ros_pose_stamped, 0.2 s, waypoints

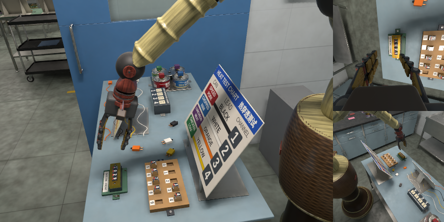R 727 344 1035, 29 15 -95, -80 -51 -32, 62. Base. Camera 274 880 1566, 36 -77 -52, -91 -40 -4
pose: {position: {x: 0.7270, y: 0.3443, z: 1.0351}, orientation: {x: -0.863, y: 0.479, z: -0.091, w: 0.135}}
gripper: {position: 0.0624}
base: {forward: 0.0000, left: 0.0000, turn_left: 0.000}

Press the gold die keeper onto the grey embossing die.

pose: {position: {x: 0.7273, y: 0.3445, z: 1.0400}, orientation: {x: -0.863, y: 0.479, z: -0.092, w: 0.136}}
